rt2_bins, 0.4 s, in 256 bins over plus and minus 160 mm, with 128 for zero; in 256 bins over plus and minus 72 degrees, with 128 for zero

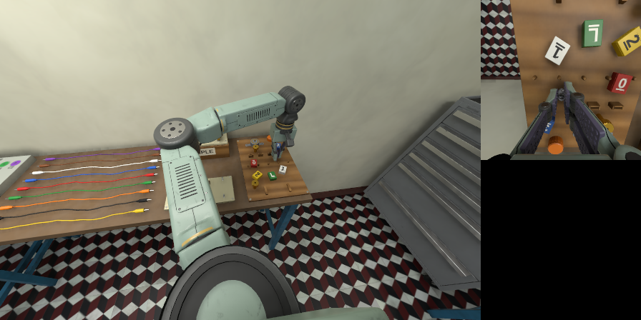R 701 -224 29, 0 1 -100, -3 100 1, 10. Base. Head -7 47. Camera 235 -10 516, 68 -8 -73, -12 -99 0

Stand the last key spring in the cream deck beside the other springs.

0 117 149 164 128 128 142 241 128 128 128 128 128
